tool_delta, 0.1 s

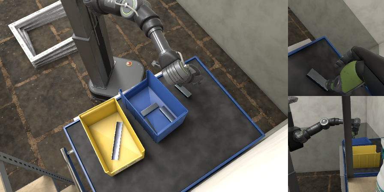R 157 812 471, -2 100 -2, 75 3 66, 23, tips 16 24 113, 18 75 113, 7 50 71, -12 46 63, -26 44 58. Camera 908, -1 90 44, 100 1 0

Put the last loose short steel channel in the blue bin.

R500503521499500494501t500499500i500500501m500500500r500500500l501500499
